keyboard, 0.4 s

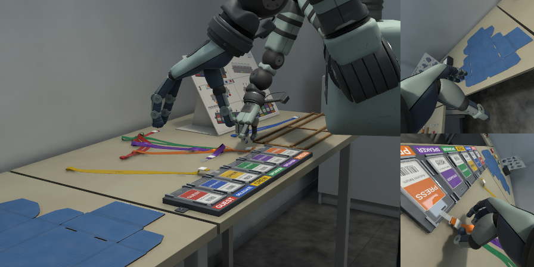R 138 398 1483, 0 100 2, -56 2 -83, 16, tips 14 19 90, 14 59 92, 5 37 62, -8 34 55. L -11 157 716, 0 100 0, 98 0 -20, 81, tips 13 10 103, 18 -89 104, 3 -90 105, -11 -90 102. Base. Camera 427, 0 24 97, 100 2 0

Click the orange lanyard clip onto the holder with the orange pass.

R> d1 f10 k1 x1 L> s1
